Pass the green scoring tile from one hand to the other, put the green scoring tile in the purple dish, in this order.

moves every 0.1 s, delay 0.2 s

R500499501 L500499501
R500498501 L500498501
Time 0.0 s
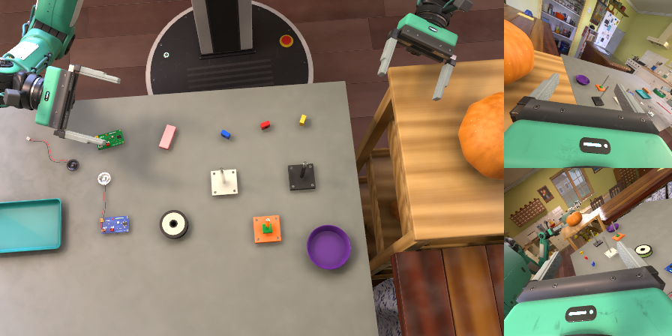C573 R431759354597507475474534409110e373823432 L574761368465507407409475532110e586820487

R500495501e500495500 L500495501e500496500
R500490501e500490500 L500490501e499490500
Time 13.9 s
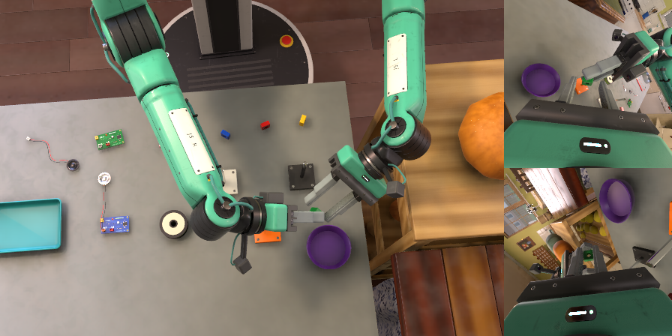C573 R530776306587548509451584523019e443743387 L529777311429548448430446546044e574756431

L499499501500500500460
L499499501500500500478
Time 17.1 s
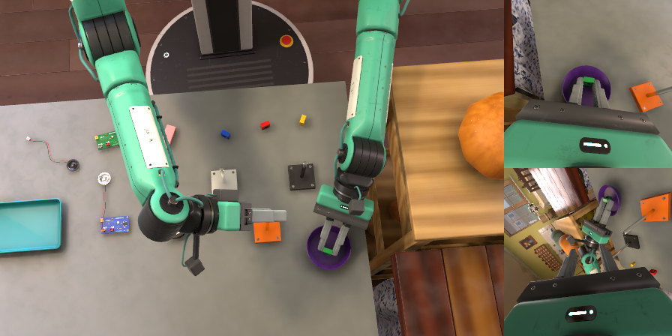C573 R510762304587548509451584524044e431747388 L537807296474563427406500534019e564758427

hold
L499500501
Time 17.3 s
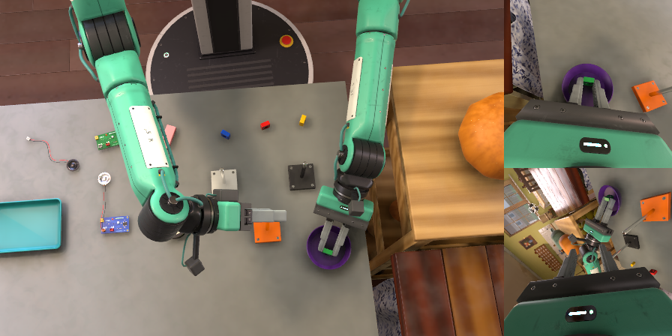C573 R510762304587548509451584524044e431747388 L537809296474563427406500534019e564758427

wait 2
L500500501500500500510
hold
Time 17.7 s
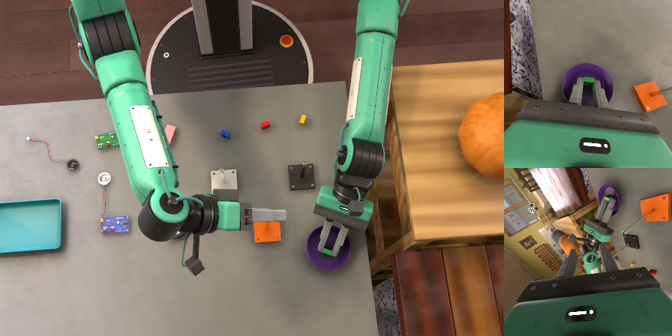C573 R510762304587548509451584524044e431747388 L537809296474563427406500534019e564758427

hold
L499500501
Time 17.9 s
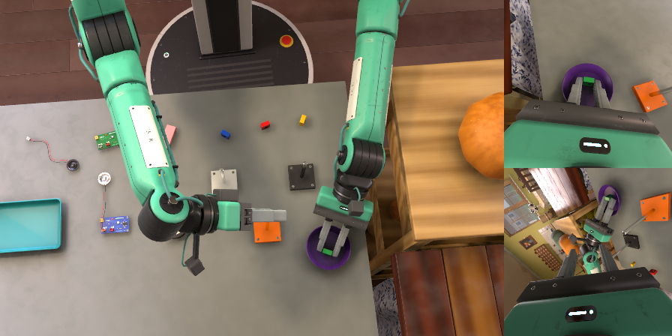C573 R510762304587548509451584524044e431747388 L537809296474563427406500534029e564758427

L500495503
L501485505
L503473509
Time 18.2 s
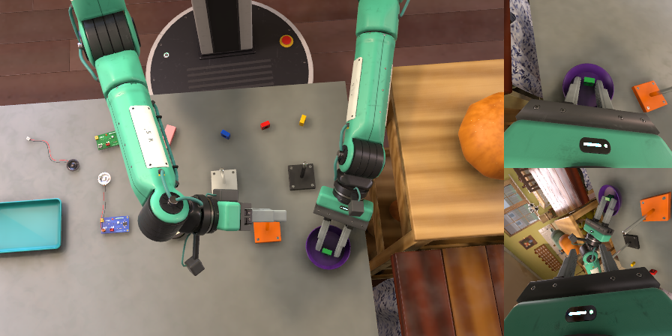C573 R510762304587548509451584524044e431747388 L537809296474563427406500534029e564758427

L504463514
L505460517
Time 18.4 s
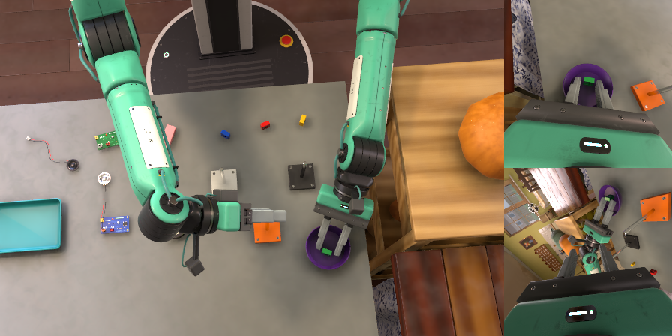C573 R510762304587548509451584524044e431747388 L538806296474563427406500534029e564758428

L505462517
L505471515
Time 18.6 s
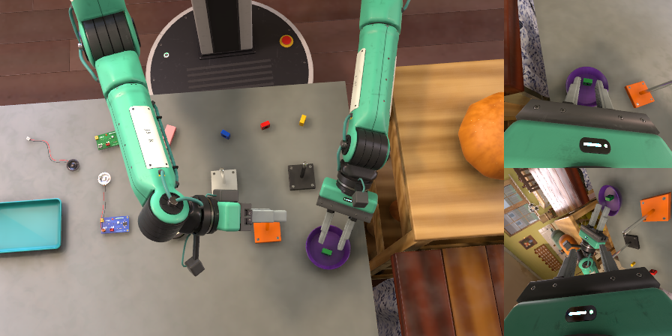C573 R510762304587548509451584524044e431747388 L538799299474563427406500534029e566759431

L503479511
L502487507e500500503
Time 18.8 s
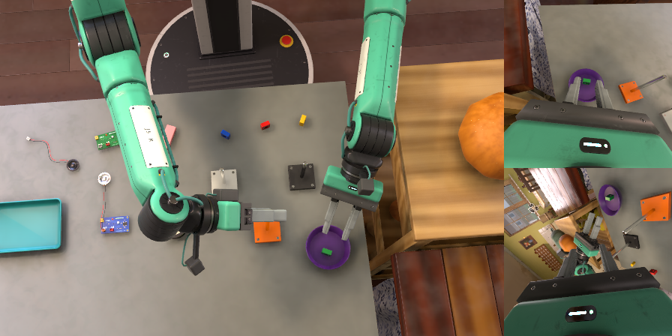C573 R510762305587548509451584524044e431747388 L540791303474563427406500533029e569759435

L500494504
hold
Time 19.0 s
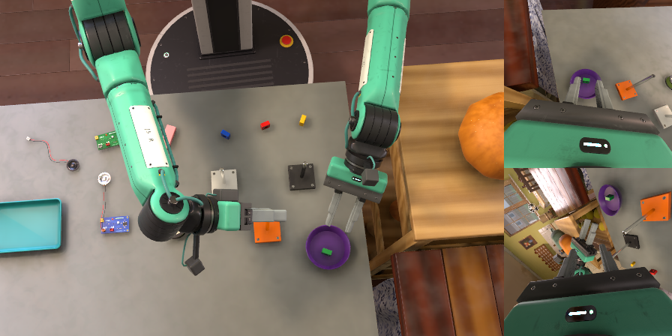C573 R510762304587548509451584524044e431747388 L541787305474563427406500534029e570759437

hold
hold
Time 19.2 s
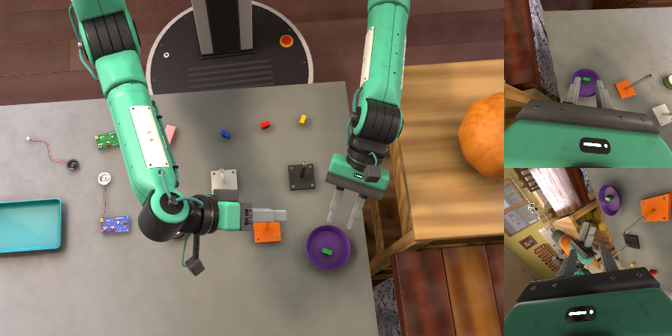C573 R510762304587548509451584524044e431746388 L541785306474563427406500534029e570760437

L500498501
hold
hold
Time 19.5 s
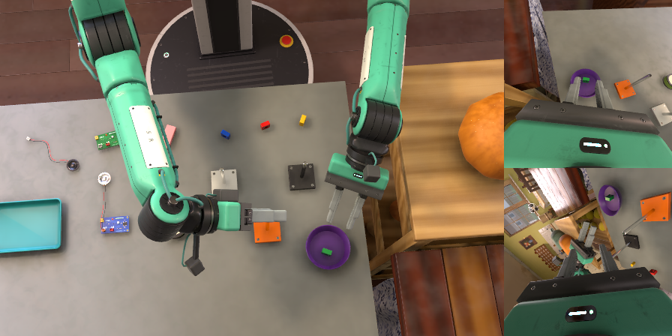C573 R510762304587548509451584524044e431746388 L541785306474563427406500534029e570760437

hold
hold
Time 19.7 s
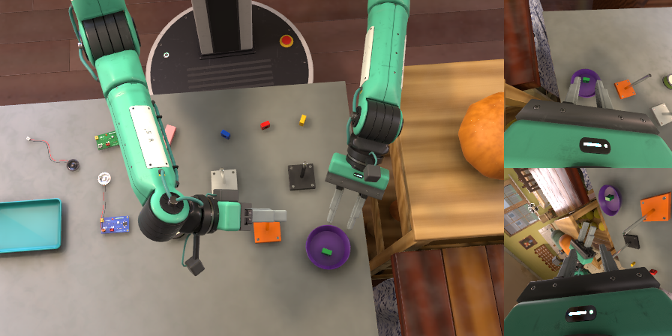C573 R510762304587548509451584524044e431746388 L541785306474563427406500534029e570760437

hold
hold
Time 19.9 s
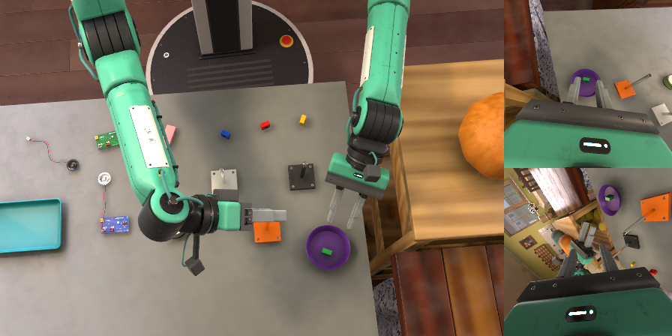C573 R510762304587548509451584524044e431746388 L541785306474563427406500534029e570760437

hold
hold
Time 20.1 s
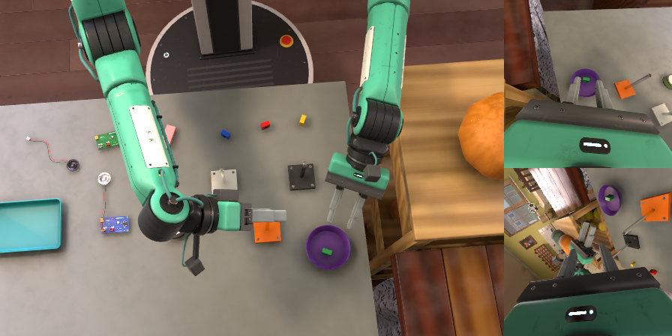C573 R510762304587548509451584524044e431746388 L541785306474563427406500534029e570760437

hold
hold
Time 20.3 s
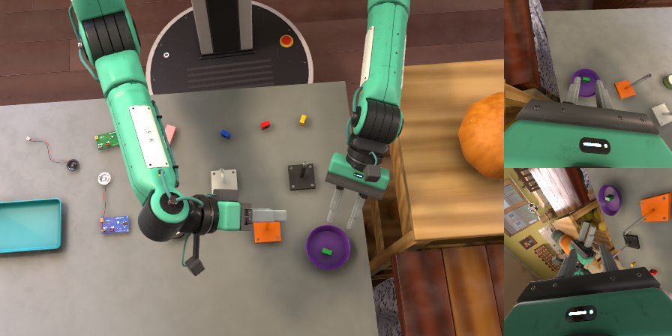C573 R510762304587548509451584524044e431746388 L541785306474563427406500534029e570760437

done
